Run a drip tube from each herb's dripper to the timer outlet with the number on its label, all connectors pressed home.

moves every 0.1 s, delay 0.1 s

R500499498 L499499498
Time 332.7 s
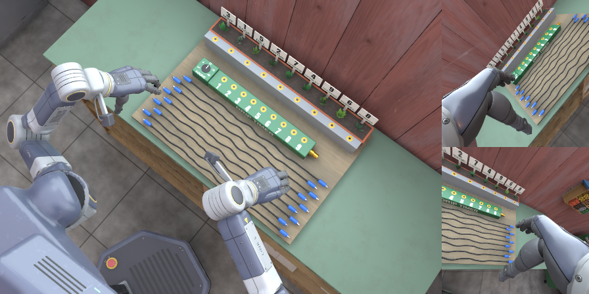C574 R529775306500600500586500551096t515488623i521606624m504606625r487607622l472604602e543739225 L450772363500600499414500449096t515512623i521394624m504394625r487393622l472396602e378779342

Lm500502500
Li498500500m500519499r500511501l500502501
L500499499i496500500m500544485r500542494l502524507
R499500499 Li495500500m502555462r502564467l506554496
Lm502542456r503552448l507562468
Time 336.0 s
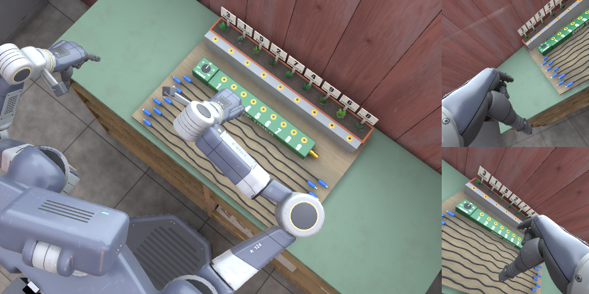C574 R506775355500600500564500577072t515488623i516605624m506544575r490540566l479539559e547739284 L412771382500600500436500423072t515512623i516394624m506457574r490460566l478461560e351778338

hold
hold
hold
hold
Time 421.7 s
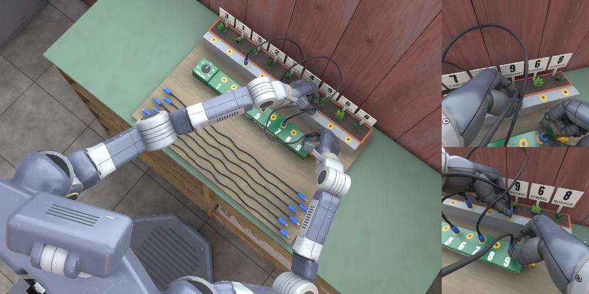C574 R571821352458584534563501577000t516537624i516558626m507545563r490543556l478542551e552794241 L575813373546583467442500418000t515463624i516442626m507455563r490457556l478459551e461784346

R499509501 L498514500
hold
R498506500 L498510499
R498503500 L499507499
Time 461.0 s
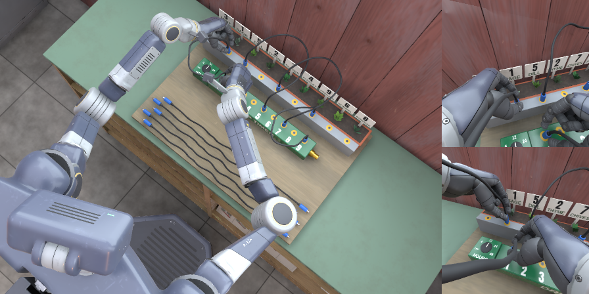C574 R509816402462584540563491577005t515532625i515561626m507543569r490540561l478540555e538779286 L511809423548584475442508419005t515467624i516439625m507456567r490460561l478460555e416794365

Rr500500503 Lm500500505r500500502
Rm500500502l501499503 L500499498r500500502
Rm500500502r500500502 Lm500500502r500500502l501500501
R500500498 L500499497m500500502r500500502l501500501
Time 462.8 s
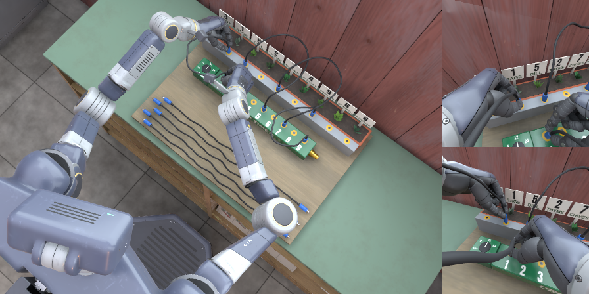C574 R509817402462584540563491577000t515536625i517554626m506544574r490540566l479539559e539779286 L510809424548584475442508419000t515464624i516444626m507456574r490460566l479461559e416794365

Rm500500497r500500497 Lt501489497i502511496m500500497r500500497l500500497
Rm500500497l501501498 Lt501488496i502513495
Rt501511497i501489496m500500497r500500497l500500498 Lm500500497r500500497l501500497
R500500499m500500497r500500497l500500498 L501499498m500500497r500500497l501499498
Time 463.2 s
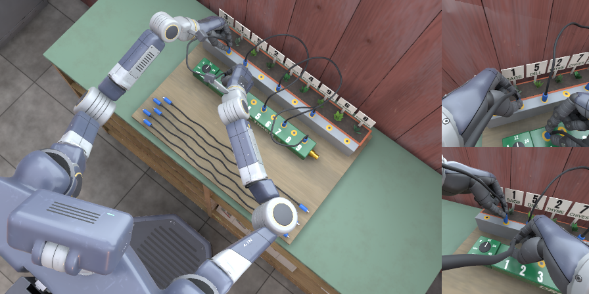C574 R509817402462584540563491577000t515536625i517554626m506544569r490540561l479540556e539780286 L510809424548584475442508419000t515462624i516445625m507456572r490460563l479461557e416794365

R501501501t501512497i502488496m500500497l500500498 L502500498i502512496m500500497l501499498
R500502501t501512496m500500497r500501497l500501498 L502502498m500500497r500500497l500500498
R499505500t501513496i502487495m500500497l500501498 L502505498m500500497l500500498
R499507499t501514496i502486495l500501498 L501507498m500500497r500499497l500500498
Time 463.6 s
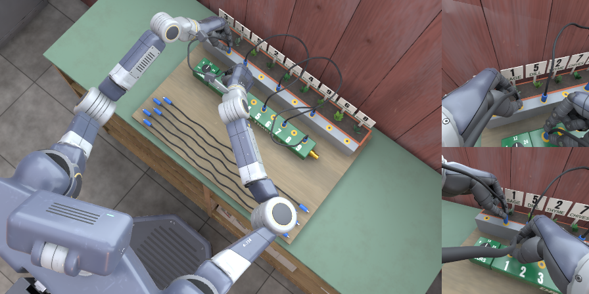C574 R510817402462583540563491577000t515537625i517554626m506544565r491541558l479540553e538779286 L511809424548584475443509419000t515462624i516445626m507456568r490460560l479460554e416794365

R500509499m500501498r499501498 L500509498500500501500
R500509500l500501499 Lm500500497l500499498
R500509500 L501509499r499499498
hold
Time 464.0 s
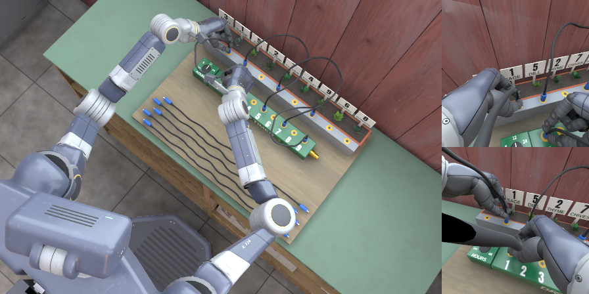C574 R509817402462583541563491577000t516538625i518554627m506545563r490542556l478542551e538780286 L511810424548584476443509419000t516462624i516445626m507456565r490459558l479459552e416794365

Rr500502500 Lm500499498r500499499l500499499
hold
Lr500498499
R500509500 L499509500
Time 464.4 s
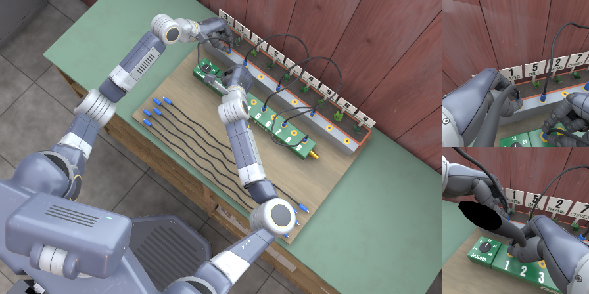C574 R509817402462583541563491577000t516538625i518554627m506545563r490543556l478542551e538780286 L511810424548584476443509419000t516462624i516445626m507455563r490458556l478458551e416794365

R500511500 L499512500
R501515500 L499515500
R502518500 L499519500
R503521500 L499522501
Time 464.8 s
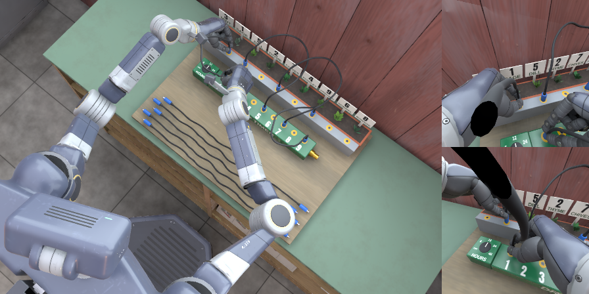C574 R509818402462583541563490577000t518538625i518555627m506545563r490543556l478542551e538781286 L511810424549584476443510419000t517462624i517445626m507455562r490457556l478458551e416795364

R503524501 L500525501t498492498i501510497
R503527501e497504501 L500529501t498494498i501508497m500500502r500501502l500501501
R502527501e497504501 L500527501
Lm500501503r500501503l501501502
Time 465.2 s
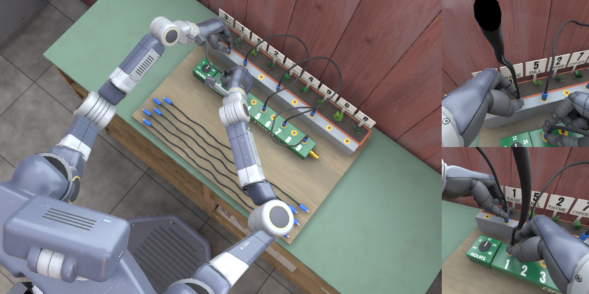C574 R509819402461582542562489578000t520539625i518555627m506545563r490543556l478542551e537781286 L510812424550583477443512419000t519462624i517444626m507455563r490457557l478459551e416795364

hold
R504524501
hold
Lm500500501l500500501
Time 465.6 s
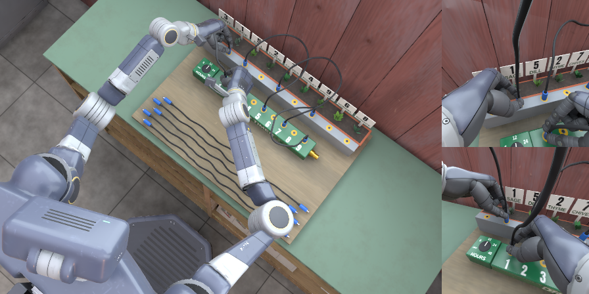C574 R509819402461582543562489577000t521539625i518555627m506545563r490543556l478542551e537781286 L510812424550583477443512419000t519461624i517444626m507456566r490458559l479459553e416796364

hold
hold
hold
hold
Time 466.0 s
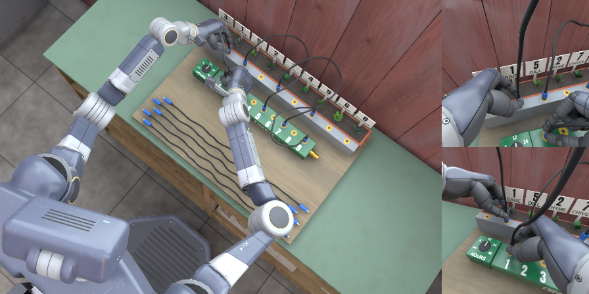C574 R509819402461582543562489577000t521539625i518555627m506545563r490543556l478542551e537781286 L510812424550583477443512419000t519461624i517444626m507456566r490458559l478459554e416796364

hold
hold
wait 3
R504522501t496512496 L501524501m500500501r500501501
R503520501t495507497i500490496m500499503r500499502l500499501 L501522501t496497499i500505498m500500503r500500502l500500502
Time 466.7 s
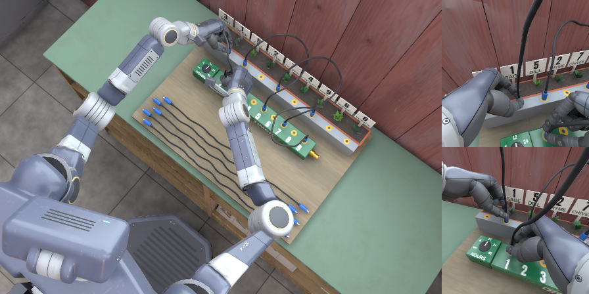C574 R509819402461582543562489577000t521539625i518555627m506545563r490543556l478542551e537781286 L510812424550583477443512419000t519461624i517444626m507456566r490458559l478459554e416796364

R502516501t495499499i499499498m500500506r500498506l501499503 L501518501t496502500i499499499m500500506r500501505l500500503
R501511501496501499500t495495500i499505499m500498508r500497508l501498505 L502514500t496505501i499495500m499500506r500501505l501501505
R501506500t494494500i498506499m500499508r500499504l500499504 L502508499t495506501i498495500m499500505r500501504l501502503
R500501499t493494500i498506499m500500506r500500502 L503502499t494505501i499497500l500501503
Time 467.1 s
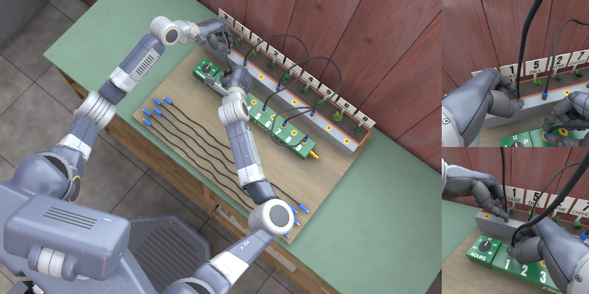C574 R509819403462583541563490577000t520537624i518556626m506544569r490541561l479540554e537781286 L510812424549584476443510419000t520464624i516441625m507456572r490459563l478460557e417796364

R501490497m500500502r500500502l500500502 L501489498t496502500m500500501r500500501
R503482492t497500499i499501500m500500501r500499503 L498485497i500500501r500500501l500500501
R506476488500500499500t498501500i499500501r500500502l500500502 L494484499
R510472485t501501501r500500501e514486492 L491482502t501498500i500501500
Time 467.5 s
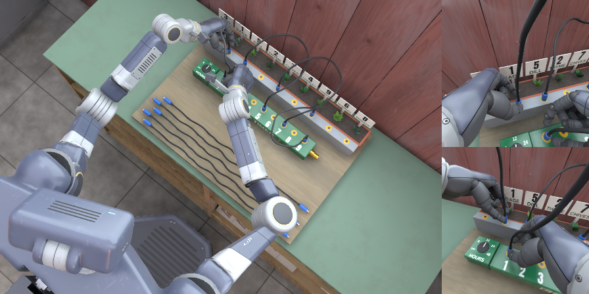C574 R511817402463584540563491577006t513531624i516562625m506543574r490541565l478540557e539780286 L511811424547584475442508419007t513469625i515439625m506456574r490459566l478461560e417795365

R515465483499500499500t502502500i500499500l500500501 L487476506501500501500t502498500
R519459480498500498500 L483469508501500502500t502499500e493482511
R519456478498500498500 L480463509501500502500e493479513
R519454477497500497500l501499501 L477459509502500503500i500499500e493476513
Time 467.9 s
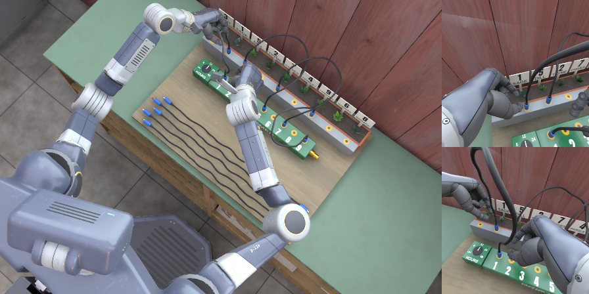C574 R517802395465585539563491577004t514533624i516561625m506543574r490541566l478540559e546773281 L505801427546585476442508419004t514467625i516440625m506456574r490460566l479461560e414790368

R519454477496500496500 L477457509503500505500
R519453478495500494500 L478457510505500506500
R519454478492500492500e506465497 L479458510506500509500
R519454478491500491500 L478458509507500511500
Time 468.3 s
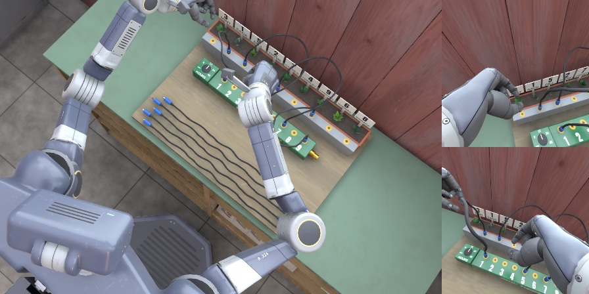C574 R526781385471589534563491577004t515533624i516561625m506543574r490540566l479539560e552761276 L495782432541589480442509419005t515467624i516439625m506456574r490460566l479461560e411778373

R519456477490500489500e501460497 L478458507508500512500
R518460474490501489500e499462497 L479460505509500513500
R518469469490501489500e501469491 L481466496509500513500
R519479463489501488500 L483474485509500513500
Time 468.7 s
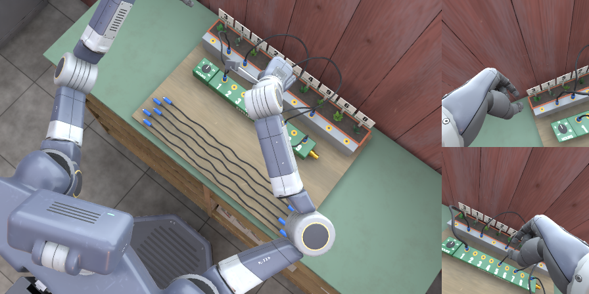C574 R535763375485597520562493578004t515533624i516561625m506543574r490540566l479539560e553744274 L485764437524597491441507420005t515467624i516439625m506456574r490460566l479461560e410762377

R520488457489501488500 L485484471509500513500
R519496452489500489500 L487492461509500513500e486496500
R519502451489500489500 L489502456509500513500e484501499
R519507452490501488500 L490510455509500514500
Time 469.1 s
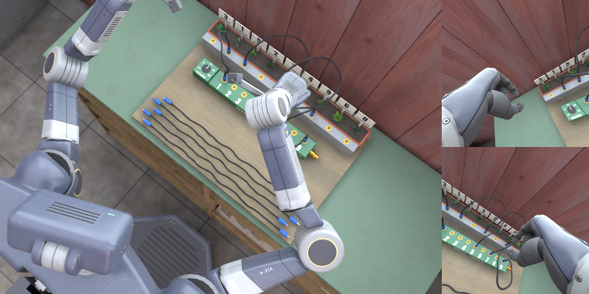C574 R544757356503600504562495578004t515533624i516561625m506543574r490540566l479539560e556735265 L477757426504600505439507421005t515467624i516439625m506456574r490460566l479461560e405757378

R518515455490501488500 L491519458508500514500
R517522458489501488500e506498475 L492526461508500513500
R517528460489501489500e506502475 L493533463508500513500
R517531461489500489500e507511478 L494536465508500513500e494503499
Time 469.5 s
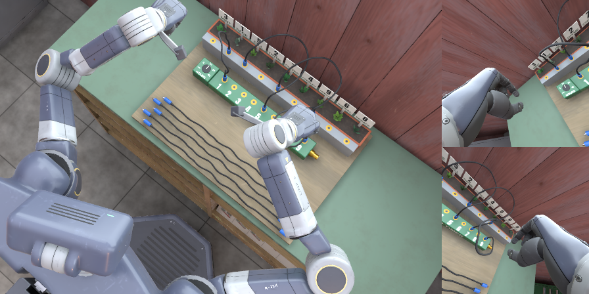C574 R553763336521597489562495578004t515533624i516561625m506543574r490540566l479539560e560734252 L472764409484597520438506421005t515467624i516439625m506456574r490460566l479461560e400761377

R516534462489500489500e506512480 L495538468508500513500e491488501
R515536464489501488500e504508482 L495540470508500513500e494477501
R512539467490501488500e503507486 L494542474508500513500e503481503
R509542472490501489500e502509494 L495544478508500513500e513487502
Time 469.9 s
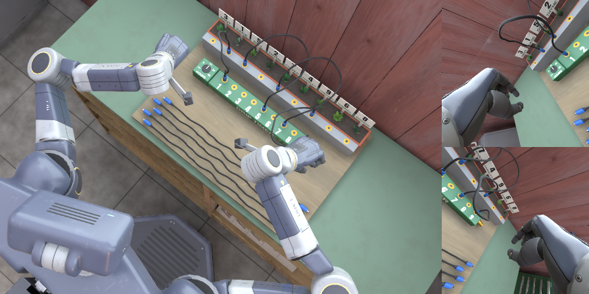C574 R561777318538589473562497578004t515533624i516561625m506543574r490540566l479539560e563738242 L469781395465588532438504422005t515467624i516439625m506456574r490460566l479461560e397757377

R507547478489501489500e502511504 L496547482508500513500e522493503
R504550482489501488500e502515513 L496548486508500513500e526503501
R502551486490501489500e500519520 L496548488508500512500e527514500
R500550489491500490500e499522523 L497546490507500510500e527519499
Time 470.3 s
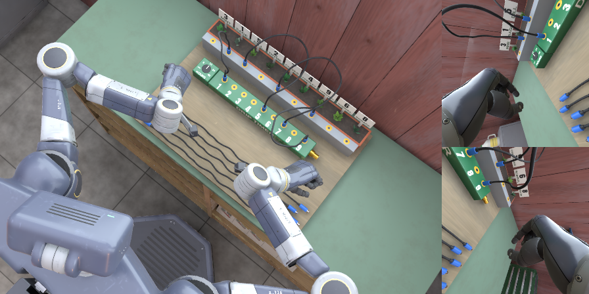C574 R565797307552575459563499578004t515533624i516561625m506543574r490540566l479539560e564743243 L467801388449574543437501422005t515467624i516439625m506456574r490460566l479461560e405754378

R499548491493500491500e498524523 L498542492506499508500
R499544494494500493500 L498538494504499507500
R499537496496500496500 L499532496503500505500
R499529498498500497500 L499526498502501503500
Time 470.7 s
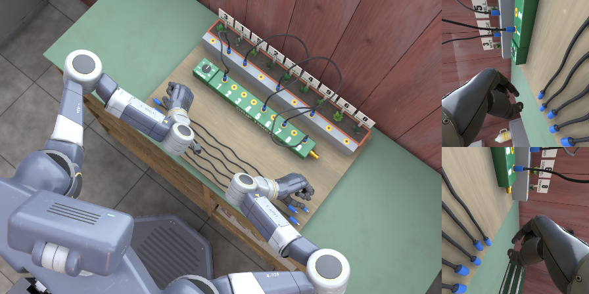C574 R566818303561562451563500578004t515533624i516561625m506543574r490540566l479539560e563753253 L465819385439562549438500422005t515467624i516439625m506456574r490460566l479461560e416763377

R499520499499500498500 L499518499501500502500
R499512500499500499500e497506508 L500511499
R499506500 L499505499
L499501500
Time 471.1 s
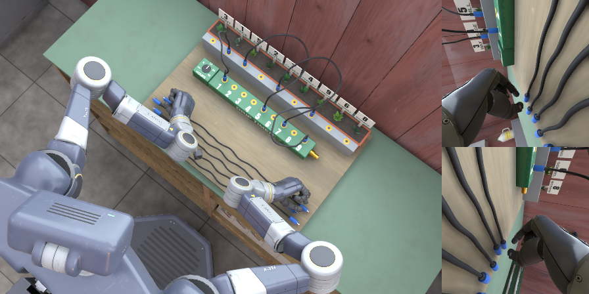C574 R566828303563558449563500578004t515533624i516561625m506543574r490540566l479539560e561759257 L465828384437559550438500422005t515467624i516439625m506456574r490460566l479461560e419768375

hold
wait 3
L499500500
R499499500 L499500501
hold
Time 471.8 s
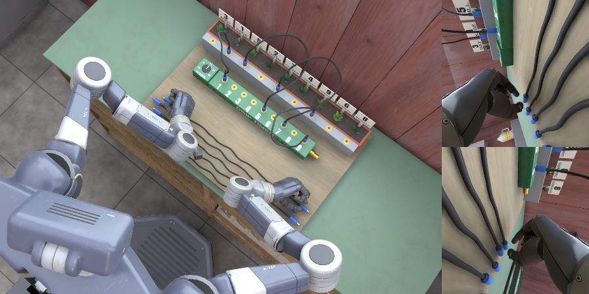C574 R566829303563559449563500578004t515533624i516561625m506543574r490540566l479539560e561759257 L465828385437559550438500422005t515467624i516439625m506456574r490460566l479461560e419768375

hold
hold
R503502497 L499501499
R506505494 L499504499
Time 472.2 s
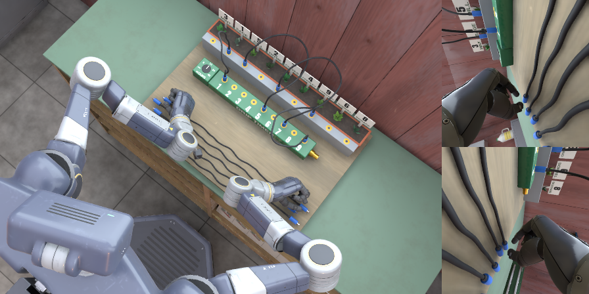C574 R566829303563559449563500578004t515533624i516561625m506543574r490540566l479539560e561759257 L465829385437559550438500422005t515467624i516439625m506456574r490460566l479461560e419768375

R507508494 L500506500
R507509495500499500500 L500506500
R504507499500496500500 L499506499
R500504504500494500500 L499505499
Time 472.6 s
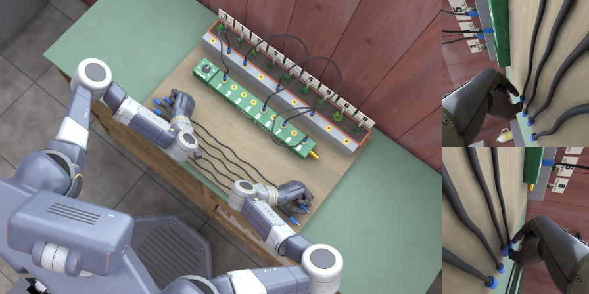C574 R569832301564558450562500579004t515533624i516561625m506543574r490540566l479539560e562760254 L465831385437559550438500422005t515467624i516439625m506456574r490460566l479461560e419769375

R496501506500496500500 L499504500501501500500
R493501506 L499504500
R493502505 L500504500
R494502503
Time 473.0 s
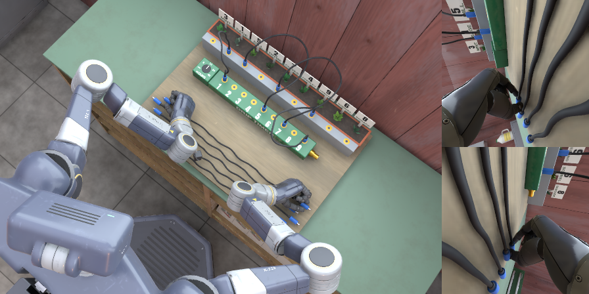C574 R568833304566558453558500581004t514533624i515561625m506543574r490540566l479539560e561761255 L465833385437558551437500422005t514468624i516439625m506456574r490460566l479461560e419771375

Rt502500501 L499502499499501500500
R497502501 Lt501499500
hold
Rt501504500i500496500 Lt501495500i500504500
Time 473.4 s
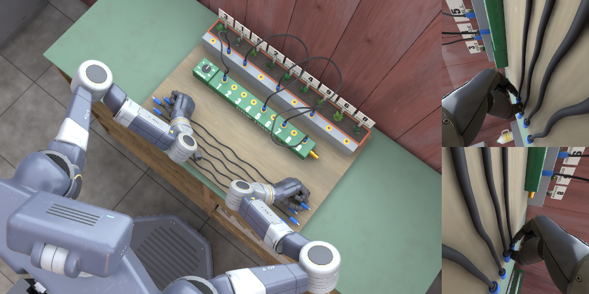C574 R567833304566558453558500581004t514533625i515561625m506543574r490540566l479539560e561761257 L465833385437558551437500423005t514467624i515439625m506456574r490460566l479461560e419771375

Rt501506500i501495500 Lt501494500
Rt501507500 Li501505500
Rt501502499 Lt501497499i501503499
Rt501506498i501493498 Lt501493497i501508497m500500498r500500498l500500498
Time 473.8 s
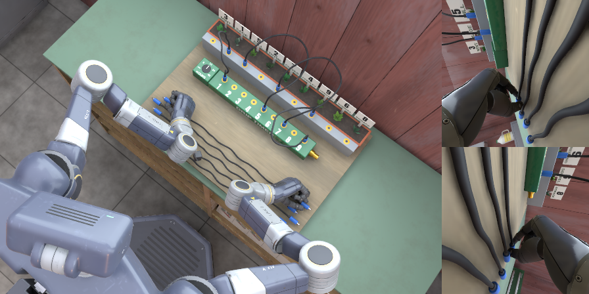C574 R567833305566558453558499581001t514535626i515560626m506543574r490540566l479539560e561762257 L465833385437558552437500423002t515465625i515440626m506456574r490460566l479461560e419771375

Rt501510496i502489496m500500497r500500497l500500498 Lt501488496i502512496m500500497r500500497l501500497
Rt501513496i502486495l501500497 Li502512496
Rm500500497r500500497 Li502512496m500500497r500500497l501499497
Rm500500497r500500497l501501497 Lm500500497r500500497
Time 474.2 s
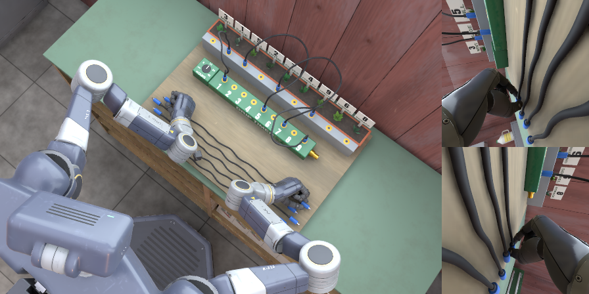C574 R567833305566558453558499581000t515537624i515560626m506543572r490540563l479539557e561762257 L465833386437558552437501423000t514464624i516441626m506456572r490460563l479461557e419771375

Rm500500497r500500497 Lm500500497l500500498
Rm500500497l500500498 Lm500500497r500500497l500500498
R499500500500500500500m500500497r500500497l500500498 L499500500500500500500
Lm500500497r500499497l500499498
Rm500500497r500501497l500501498
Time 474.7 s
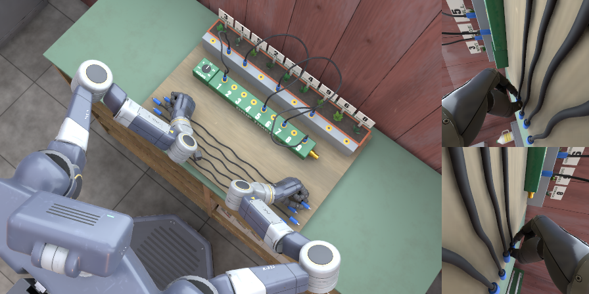C574 R567833305567558453558499581000t514537624i516559626m506544568r490540560l479539554e561762257 L465833386437558552437501423000t514464624i516441626m506456568r490460559l479460554e419771375

Lt502489496m500500497r499499498l500499498
R499499499500500500500t502512496m500500497l500501498
Rm500501498r499501499 Lm500500497r499499499
hold
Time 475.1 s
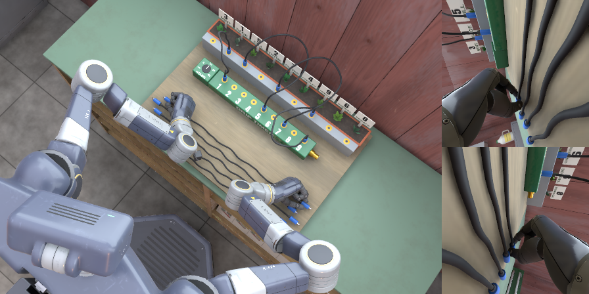C574 R567833305567558453558499581000t514537625i516559626m506544565r490541557l479541552e561762257 L466833386437558552437501423001t515464624i516441626m506456565r490459557l478459552e419771375

hold
Rt501511496i502488496m500501499r500501499l500501500 Lr500499499l500499499
Rt501505498i501494498 Lt501495499i501505499
Rt500499500i500501500m500499500r500499500l500499500 Lt500501500i500499500r500501500l500500501
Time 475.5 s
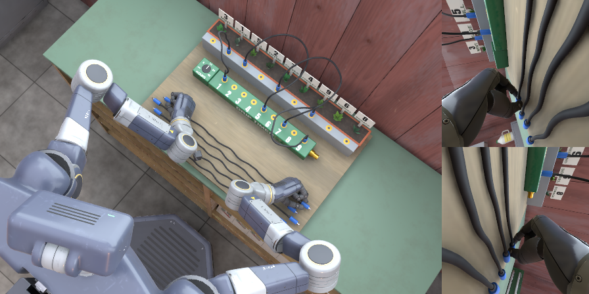C574 R567833305567558453558499581001t515536624i516559626m507545563r490542556l478541551e561761257 L465833386437558552437501423001t515464624i516441626m506456563r490458556l478458551e419771375

Rt500499500i500502500m500499501r500499501l500499500 Lt500502500i500498500r500501501l500501501
Rt500498500i500503500 Lt500502500i500497500
Rt500498500
Rt500498500
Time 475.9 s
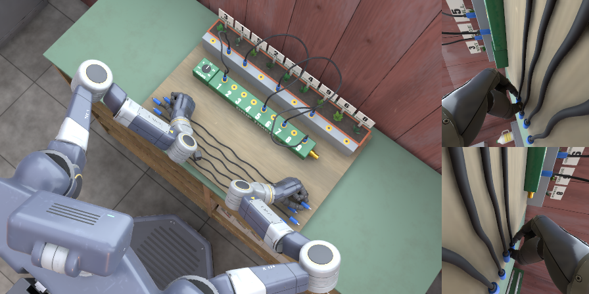C574 R567833305567558453558499581004t515534625i516562626m507544564r490541557l478541551e561761257 L465833386437558552437501423004t515467624i516440625m506456563r490459557l478459552e419771375

Rt500498500m500500502r500500502l501500501
Ri500499500r500499504l501499505 Li499498500
R499498500m500499507 L500498499
R498496500500499501500m500500505l500499503 L499496499499500500500i499497501
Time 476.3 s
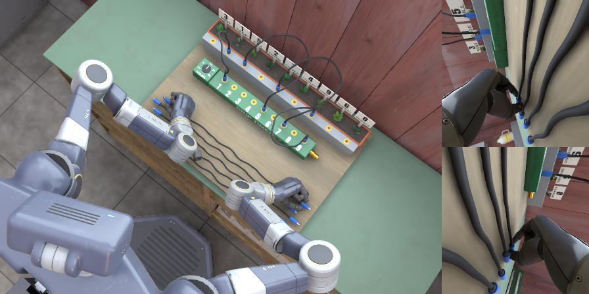C574 R567833305567558453558499581006t514532625i516562626m507544566r490541560l479540554e561761257 L465833386437558552437501423005t515467624i515439625m506456563r490459557l478459552e419771375

R497492499m500500504r500500502l500500502 L499492499i500499500m500500503r500500502l501501502
R498488498m500500502r500500502 L499488499i500501500m500501504r500500504l501501504
R500490499m500500502r500500502 L499489499t500501500m500501508r500501503l501501503
R500495499m500500502r500500502l500500502 Lr500501506
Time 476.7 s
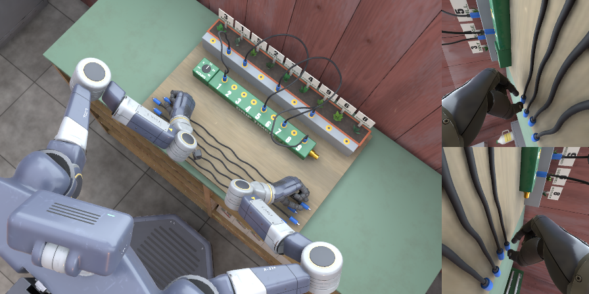C574 R567829305567558453558500582006t514532624i516562626m507544571r490540563l478539557e561760256 L465829385437559551437500423005t515467624i515438626m506456566r490459560l478460555e418769375

Rm499500502r500500502 Ll500500502
Rm499500502r500500502 Lm500499503r500500504
R499500500t501501500i500499500r500500502l501500501 Lt500499500m500500502r500500502
R499502500m500500501 L499502499m500500502l501500502
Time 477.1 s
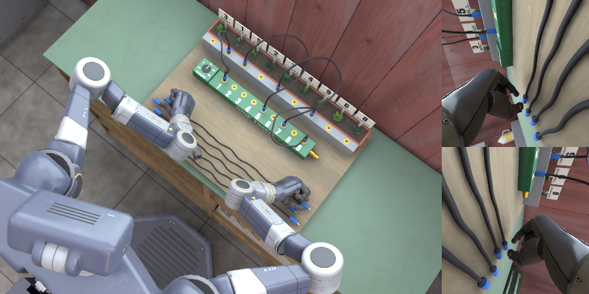C574 R567829305566558453558500582005t514532624i516561626m506544573r490540565l478539559e562759255 L465829385437559551437500423005t515468624i515439626m507456572r490460565l478460557e418769375

R499505500500501500500 L498505499m500500502r500500501
R500508500 L499507499
R500509500 L499509500l500500501
R500508500 L499508499
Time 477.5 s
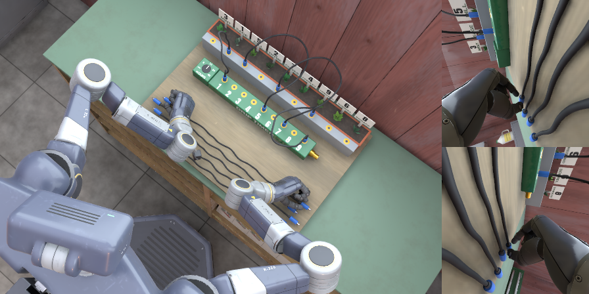C574 R567832305566558453558500581004t515533624i516561626m506543574r490540566l479539559e561761256 L465831385437559551437500423004t515467624i515439626m507456574r490460566l479460558e418770375

R499506499 L499506499
R499504499500499500500 L499504499
hold
R500503499500500501500t500501500i500498500 Lt501499500i500501500
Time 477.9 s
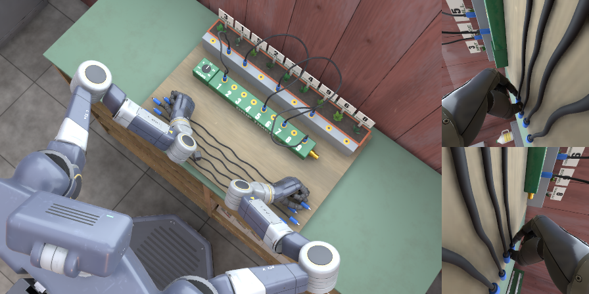C574 R567833305567558453558499582004t515533624i515561626m506544574r490540566l479539559e561762257 L465833385437558552437501423004t514467624i515438626m507456574r490460566l478460559e418771375

Rt501505500i501494500 Lt501495500i501506500
hold
Rt501501500 Lt501495500i501506500
Rt501505498i501494497 L499503500t501497499i501505498
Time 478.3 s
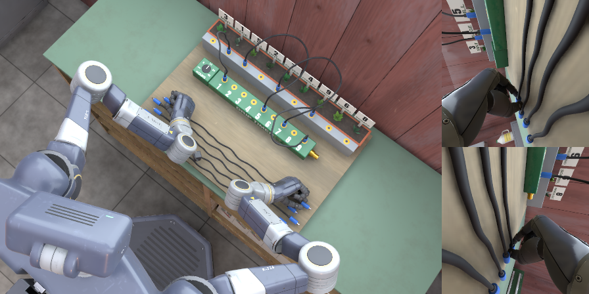C574 R567833305567558453558499582002t515534625i515559627m506544574r490540566l479539559e561762257 L465833385438558552437501423002t515465625i515440626m507456574r490460566l478460559e419771375

Rt501509497i502490496m500500497r500500497l500500498 Lt501492497i502509496m500500498r500500498l501500499
Rt501513496i502486495 Lt501488496i502513495m500500497r500500497l501500497
Rt501511496m500500497r500500497l501500497
Rm500500497r500500497 Lm500500497r500500497
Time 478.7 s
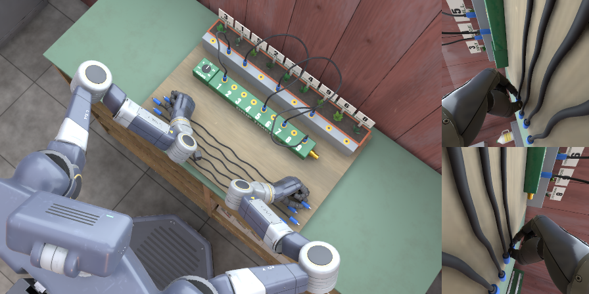C574 R567833305567558453558499582000t515536624i516559626m506544572r490540564l479539557e561762256 L465833386437558552437501423000t514464624i516441626m507456572r490460564l479460557e419771375

Rm500500497r500500497l501501498 Lm500500497r500500497l500500498
Rm500500497r500500497l500500498 Lm500500497l500500498
Lm500500497r500500497l500499498
R499502498t502514495i503482493m500500497r500501497l500500498 L499502498t502485495i503517494m500500497l501499498
R499501498t502515495i503481493m500500497l500501498 L499500498t502484494i503518493m500500497r500499497l500499498
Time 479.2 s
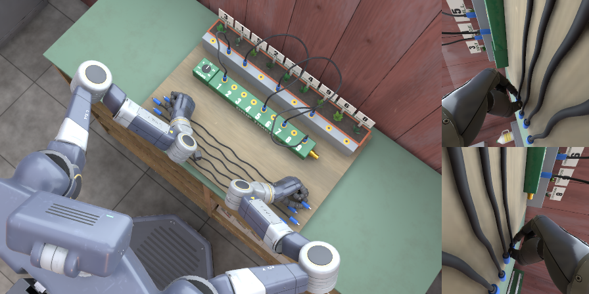C574 R567833305567558454558499582000t515536624i516559626m506544568r490540560l479540555e561762256 L465833386438558552437501423000t514463624i516441626m507456568r490460561l479460554e419771375

R499495498500500502500t502516495m500500497r500501497l500501498 L500495498498500499500i503519493m500500497l500499498
R498488498502500503500m500500497l500501498e503489494 L501486496496501498500m500500497r500499498e496489503
R498477499504501505500t502514495i503485494r500501498e505481489 L504475494494501496500t502486495i503516494r500499498l500499498
R498468500506501508500t502509497i502490496m500501498l500501499 L508466491492502493500t502491497i502511497m500499498
